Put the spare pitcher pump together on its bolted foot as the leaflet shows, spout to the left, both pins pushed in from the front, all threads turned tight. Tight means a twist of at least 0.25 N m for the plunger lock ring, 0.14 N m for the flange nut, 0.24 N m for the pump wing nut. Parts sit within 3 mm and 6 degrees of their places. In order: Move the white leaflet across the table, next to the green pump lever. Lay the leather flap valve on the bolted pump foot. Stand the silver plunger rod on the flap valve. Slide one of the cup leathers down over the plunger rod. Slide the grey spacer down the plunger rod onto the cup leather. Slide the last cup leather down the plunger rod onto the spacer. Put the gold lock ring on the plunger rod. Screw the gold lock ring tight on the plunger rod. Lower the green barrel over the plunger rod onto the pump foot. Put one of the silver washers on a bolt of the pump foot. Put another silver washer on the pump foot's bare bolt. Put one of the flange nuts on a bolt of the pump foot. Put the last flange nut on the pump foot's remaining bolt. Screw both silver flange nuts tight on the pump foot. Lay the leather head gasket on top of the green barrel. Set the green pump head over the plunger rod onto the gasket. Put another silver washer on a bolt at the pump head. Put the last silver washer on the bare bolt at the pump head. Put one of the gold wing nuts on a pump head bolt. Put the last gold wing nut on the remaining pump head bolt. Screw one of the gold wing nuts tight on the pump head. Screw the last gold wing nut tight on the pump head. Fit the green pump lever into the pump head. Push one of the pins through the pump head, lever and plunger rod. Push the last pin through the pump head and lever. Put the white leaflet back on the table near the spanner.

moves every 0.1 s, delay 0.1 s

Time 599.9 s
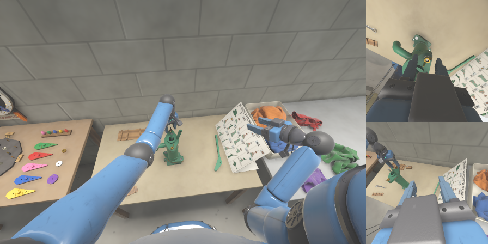C551 R580630354455550574585499553060e567653265 L482686385500600500571500570046e463619307

L500500499500445500500
L500499500500446500500
L500500500500446500500
L500500500500445500500
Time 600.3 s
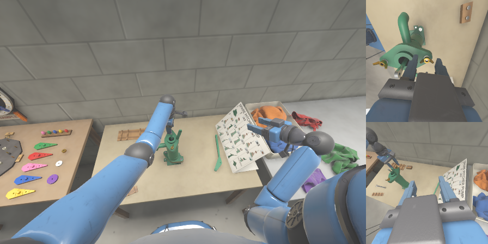C551 R580630354455550574585499553060e567653265 L482686385500600500495500600046e463619307

L500500499500445500500
L500499500500447500500
L500500500500452500495
L500500500500464500500
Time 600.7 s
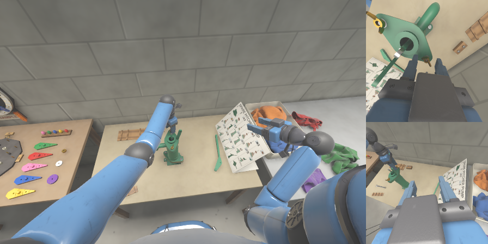C551 R580630354455550574585499553060e567653265 L482686385500600500430500572046e463619307

L500500499500477500500
L500499500500489500500
L500499500500497500495
L500500500500500500495
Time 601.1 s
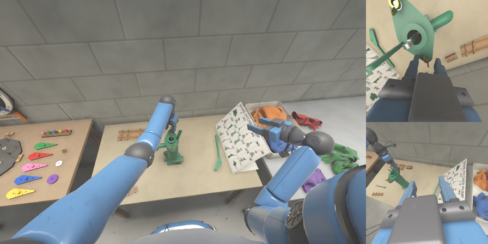C551 R580630354455550574585499553060e567653265 L482686385501600500412501548038e463619307

L500500499500502500495
L500499500500509500495
L500500500500520500495
L500500500500535500495
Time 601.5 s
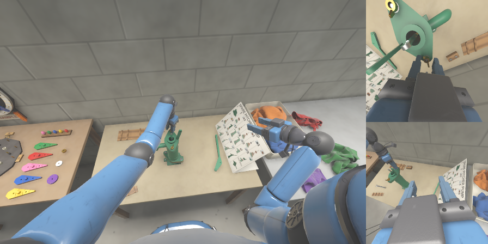C551 R580630354455550574585499553060e567653265 L482686385500600500421501561028e463619307

L500500499500547500495
L499499500501553500500
L499499500501554500495
L499500500500554500500
